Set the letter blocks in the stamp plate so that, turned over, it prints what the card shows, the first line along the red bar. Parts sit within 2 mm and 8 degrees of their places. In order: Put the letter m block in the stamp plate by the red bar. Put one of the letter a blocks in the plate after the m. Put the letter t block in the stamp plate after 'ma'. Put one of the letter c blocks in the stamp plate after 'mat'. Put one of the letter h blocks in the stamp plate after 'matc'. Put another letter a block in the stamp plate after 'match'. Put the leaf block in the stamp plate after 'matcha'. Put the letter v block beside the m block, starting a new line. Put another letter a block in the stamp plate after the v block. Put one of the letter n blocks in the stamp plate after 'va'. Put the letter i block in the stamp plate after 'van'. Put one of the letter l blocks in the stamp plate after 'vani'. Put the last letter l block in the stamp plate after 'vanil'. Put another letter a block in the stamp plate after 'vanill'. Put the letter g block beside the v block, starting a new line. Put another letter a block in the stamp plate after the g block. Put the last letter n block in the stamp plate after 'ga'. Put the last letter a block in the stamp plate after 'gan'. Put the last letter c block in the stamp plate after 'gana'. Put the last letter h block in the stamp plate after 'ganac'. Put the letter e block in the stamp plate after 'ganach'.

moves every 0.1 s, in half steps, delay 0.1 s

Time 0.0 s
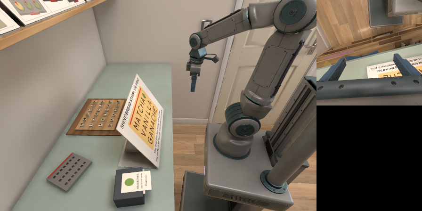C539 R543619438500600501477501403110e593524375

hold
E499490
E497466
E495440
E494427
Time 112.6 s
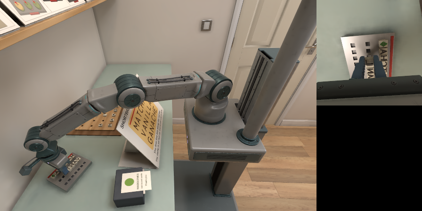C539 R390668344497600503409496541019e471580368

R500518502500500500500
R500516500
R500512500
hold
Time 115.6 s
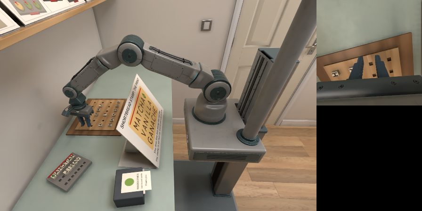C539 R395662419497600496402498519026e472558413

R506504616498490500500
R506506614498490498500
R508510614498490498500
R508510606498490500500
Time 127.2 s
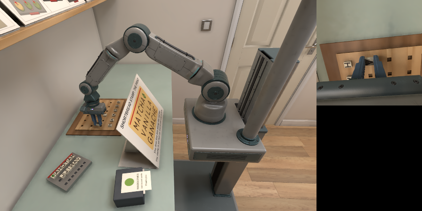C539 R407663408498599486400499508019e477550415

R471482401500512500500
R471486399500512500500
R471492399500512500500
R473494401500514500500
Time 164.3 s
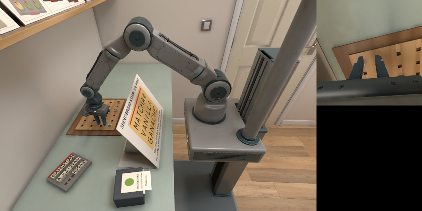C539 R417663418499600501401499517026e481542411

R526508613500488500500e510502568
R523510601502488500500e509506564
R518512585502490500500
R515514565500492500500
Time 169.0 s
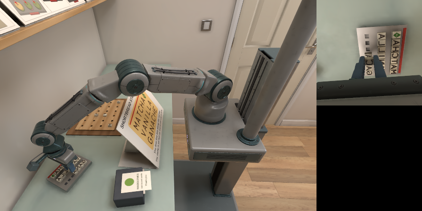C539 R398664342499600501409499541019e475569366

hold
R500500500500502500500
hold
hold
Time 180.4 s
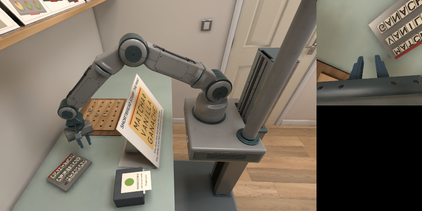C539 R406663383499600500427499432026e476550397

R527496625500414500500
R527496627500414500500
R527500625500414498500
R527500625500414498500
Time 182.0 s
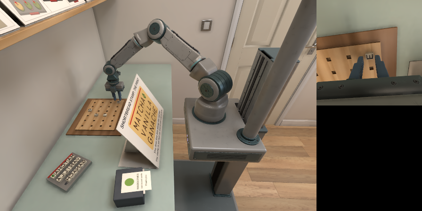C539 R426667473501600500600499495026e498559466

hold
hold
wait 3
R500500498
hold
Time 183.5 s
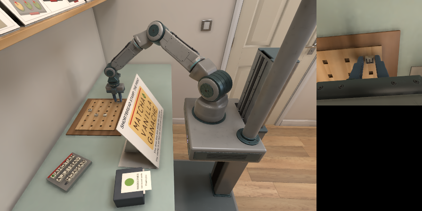C539 R426671473501600500600499496026e497561467

hold
hold
hold
R500498502500500500486
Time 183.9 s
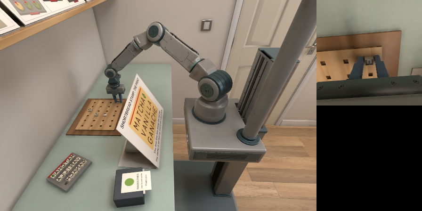C539 R426672473501600500600499496026e497561467

hold
R500500500
hold
R500498500
R500484500
R498472496500504500490
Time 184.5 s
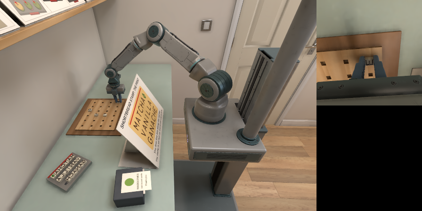C539 R426672474501600500600499496019e497561467

R495466476500518500500
R489468450500536500500
R484472425500556500500
R481480405500572498500
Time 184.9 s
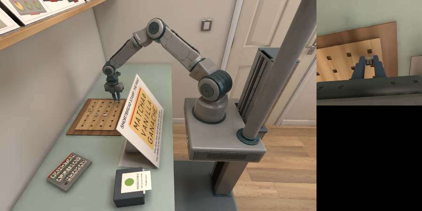C539 R424664464500600500596500470019e495554460

R478484393500578498500e466472432
R476486387500578498500
R476490385500578498500
R474492383500580500500
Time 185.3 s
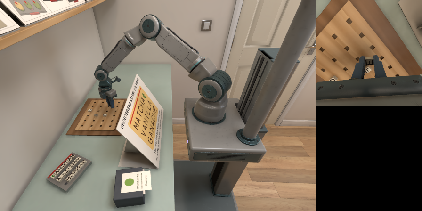C539 R419661440501600500563499423019e488548443

R474494383500580500500
R476494383500580500500
R474496383500578500500
R474496383500578500500
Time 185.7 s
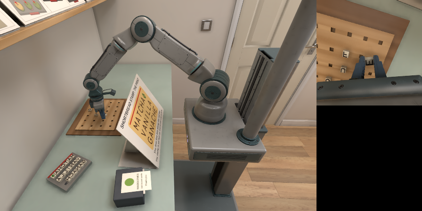C539 R414660418500600500516500401019e481546424

R474498385500580500500e478508415
R474500385500580500500
R476500385500580500500
R476500383500578500500
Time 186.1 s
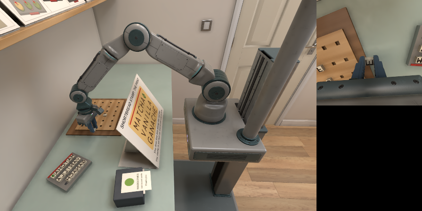C539 R408660392500600499458500409019e477549404

R474502383500578500500
R474504385500580500500
R474506385500580502500
R474506385500578502500
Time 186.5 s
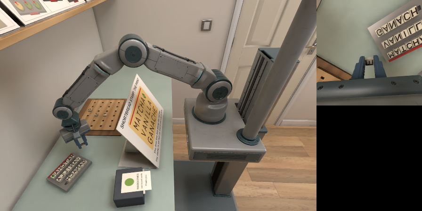C539 R401660364499600500411499455019e475556384

R474508387500578500500
R476510393500580500500
R479512407500580500500
R482514423500576500500
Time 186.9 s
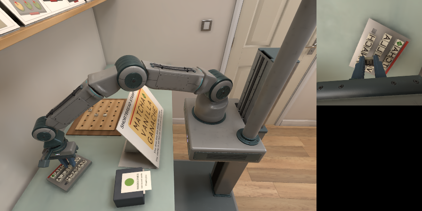C539 R396662341500600500401499513019e474571368

R487516447500556500500
R492516468500534502500
R497508486500516502500
R500502496
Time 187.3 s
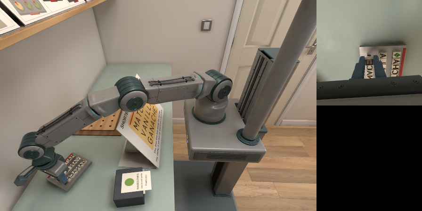C539 R395665332499600501409499541019e474580363

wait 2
R500500502
hold
R498500502
R498500502
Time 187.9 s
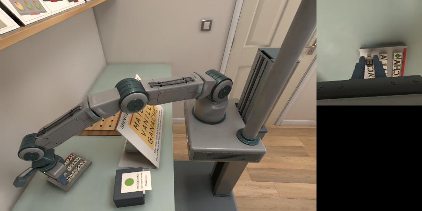C539 R394665332499600501409499541019e474581363

hold
R500500502
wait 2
R502510502
R502520502
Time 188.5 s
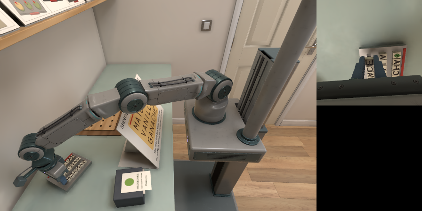C539 R394666333499600501409499541019e473581363

R502524502
R500520500
R500518500
R500518502
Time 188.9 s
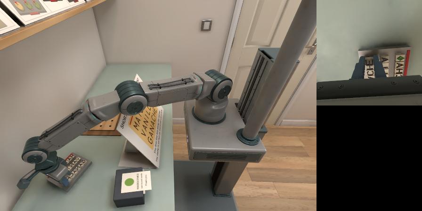C539 R395671333499600501409499541019e473584363

R500512502
hold
hold
R500500500
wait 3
R500500500500500500514
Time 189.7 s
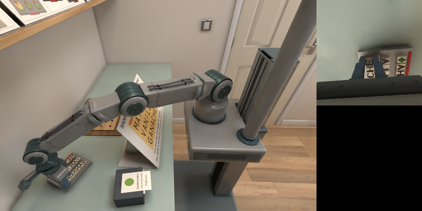C539 R395672333499600501409499541019e473584363

R500500500500500500507
hold
hold
R500496502
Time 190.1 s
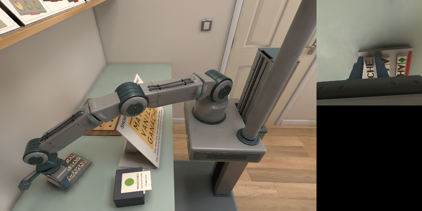C539 R395672333499600501409499541026e473584363

R500484502
R498472508
R499464522
R498454536
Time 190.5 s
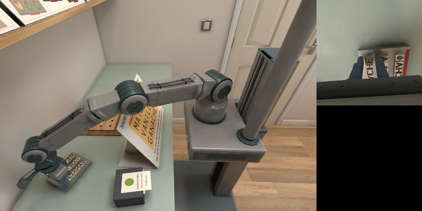C539 R394667335499600501409499541026e473579364

R496438546
R497426550
R497420548
R496420542
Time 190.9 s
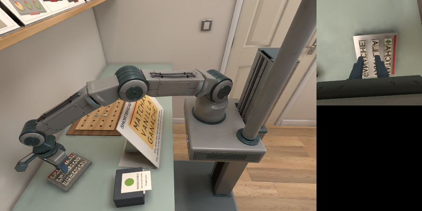C539 R394654344499600501409499541026e475566369

R496422534
R497428528
R499440520
R499458510
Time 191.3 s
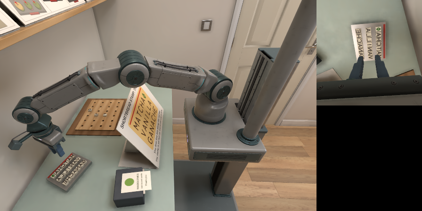C539 R393638351499600501409499541026e477558373

R498480504
hold
hold
R502500500
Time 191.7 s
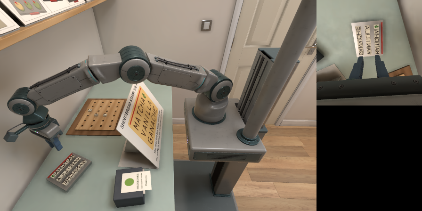C539 R393634352499600501409499541026e477558373

hold
hold
hold
hold
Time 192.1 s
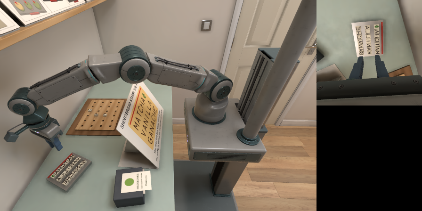C539 R393634352499600501409499541026e477557373

hold
hold
hold
hold
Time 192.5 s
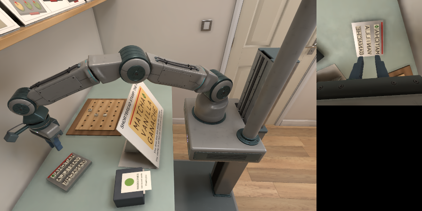C539 R393634352499600501409499541026e477557373

hold
hold
hold
hold
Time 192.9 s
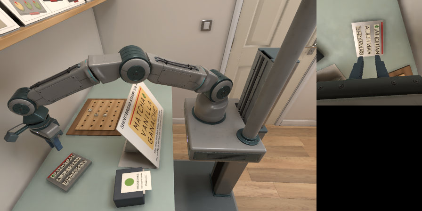C539 R393634352499600501409499541026e477557373

done
